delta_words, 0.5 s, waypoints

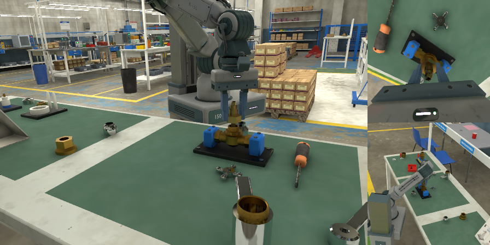R 125 215 683, 1 100 0, -99 0 -14, 36. Base. Camera 325, -1 32 95, 100 4 0

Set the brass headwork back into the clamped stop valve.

R down 19 away 1 tipaway 0 close 10 B500500500
